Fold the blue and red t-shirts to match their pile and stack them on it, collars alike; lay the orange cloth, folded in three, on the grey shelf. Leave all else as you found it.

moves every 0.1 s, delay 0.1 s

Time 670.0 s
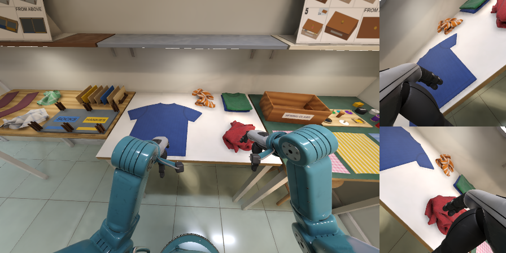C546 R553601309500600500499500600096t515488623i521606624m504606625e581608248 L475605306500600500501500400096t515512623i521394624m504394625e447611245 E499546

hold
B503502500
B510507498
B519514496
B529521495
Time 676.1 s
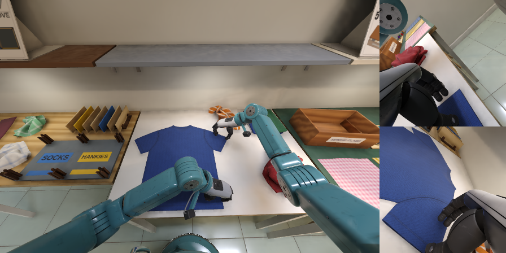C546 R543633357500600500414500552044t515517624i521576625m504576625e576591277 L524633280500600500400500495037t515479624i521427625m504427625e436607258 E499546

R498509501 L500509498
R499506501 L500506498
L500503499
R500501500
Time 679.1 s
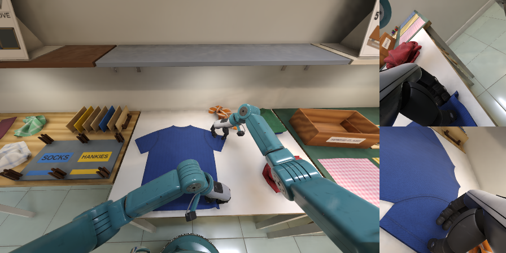C546 R540636359505600497415505552025t516526624i521566625m504566625e572589281 L523636279494600500400494495016t515470624i521440626m504439625e437607258 E499546

R499506501t500504500i500496500m500496500 L494506500t500495500i500506500m500505500
R499506500t500504500i500496500m500496500 L495506500t500495500i500506500m500505500
R499506500t499504500i500497500m500496500 L495506500t500495500i500506500m500505500
R499506500t499504500i500497501m500496501 L494506500t500495500i500506499m500505500
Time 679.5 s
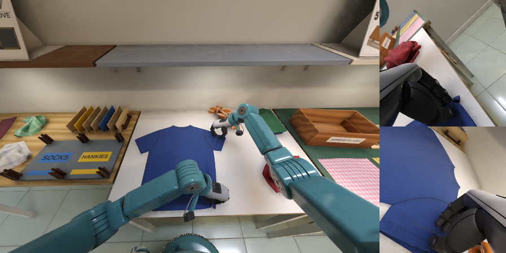C546 R539636359505600497415506552015t516530624i521561625m504561625e571588281 L521636279494600500400494495005t515465625i521447626m504444626e436607258 E499546

R499506501t500505500i500497501m500496501 Lt500494500i500502500m500505500
R499506501t500505500i500497501m500496501 Lt500493499i500501499m500506499
Rt500505500i500496500m500496500 Lt500492499m500506499
Rt500505500i500496500m500495500 Li500503499m500502499
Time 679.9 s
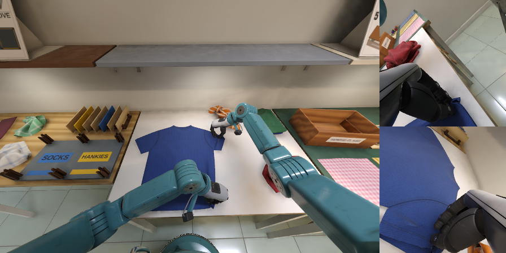C546 R538636360505600497415506552006t515535625i521556625m504555625e571588282 L521636279494600500400494495000t515463626i521448626m504449626e435607258 E499546

Rt500506500i500495500m500495500 Lt501484495i499511496m500504498
Rt500506499i500496500 Lt503472489i498519492m501508496
Rt500508499i500495499m500495500 Lt504465483i497524488m501511494
Rt500504499m500495500
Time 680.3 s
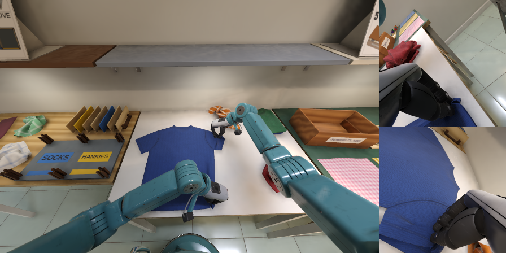C546 R538636360505600497415506552000t516537625i521552626m504552626e571588282 L521636279494600500400494495000t515462626i522449626m505450625e435607258 E499546

Rt500509498i500496499m500498499 Lt504465483
Rt501522492i499488495m500494496
Rt503533485i498481491m501491494
R502505498t504535483i498479490m501490494 L498504500
R501501499 L498501500
